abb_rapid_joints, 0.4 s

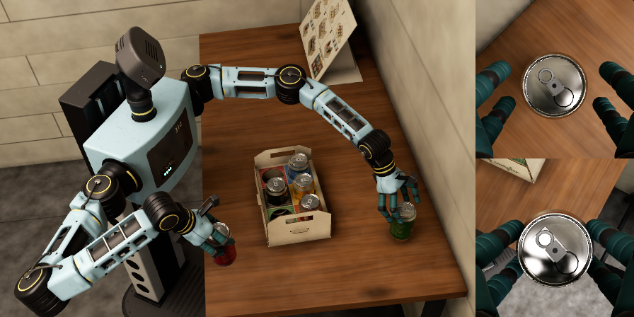R joints 89 85 -63 140 -69 75 -93, 356 -180 275, 25 45 -86, 87 -50 0, 51, tips 19 -33 130, 19 34 131, -19 34 131, -19 -33 131. L joints 92 26 -106 52 -86 49 -77, 725 205 119, 50 -13 -86, -25 -97 0, 74, tips 19 45 131, 19 -45 131, -19 -46 131, -19 45 131. Torso joints 632. Base. Camera 842 -792 1353, -38 58 -72, 88 46 -9
T_ROB_R: MoveAbsJ [88.8,85.4,-63.3,140.0,-68.7,75.2,-92.6], vmax, fine, tool0;
T_ROB_R: g_MoveTo 50.7;
T_ROB_R: Set_thumb [18.8,-33.1,130.4];
T_ROB_R: Set_index [18.6,33.8,130.8];
T_ROB_R: Set_middle [-18.6,33.8,130.8];
T_ROB_R: Set_ring [-18.6,-33.5,130.7];
T_ROB_L: MoveAbsJ [91.8,26.2,-105.5,51.8,-86.4,49.1,-76.8], vmax, fine, tool0;
T_ROB_L: g_MoveTo 74.2;
T_ROB_L: Set_thumb [18.5,45.4,131.3];
T_ROB_L: Set_index [18.6,-44.9,130.9];
T_ROB_L: Set_middle [-18.6,-46.1,131.2];
T_ROB_L: Set_ring [-18.6,45.2,130.9];
Set_torso [632.0];
Set_base [0.0,0.0,0.0];

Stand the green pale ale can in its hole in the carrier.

T_ROB_R: MoveAbsJ [88.9,85.5,-63.2,140.1,-68.5,75.2,-92.6], vmax, fine, tool0;
T_ROB_R: g_MoveTo 36.1;
T_ROB_R: Set_thumb [18.1,-3.7,122.1];
T_ROB_R: Set_index [21.6,-13.1,108.9];
T_ROB_R: Set_middle [-15.6,-13.2,107.9];
T_ROB_R: Set_ring [-15.6,13.5,107.8];
T_ROB_L: MoveAbsJ [89.9,25.3,-105.7,50.3,-86.8,47.2,-77.0], vmax, fine, tool0;
T_ROB_L: g_MoveTo 61.2;
T_ROB_L: Set_thumb [18.5,39.3,131.3];
T_ROB_L: Set_index [18.6,-37.0,130.9];
T_ROB_L: Set_middle [-18.6,-38.6,131.2];
T_ROB_L: Set_ring [-18.6,37.7,130.9];
Set_base [0.0,-0.1,0.0];
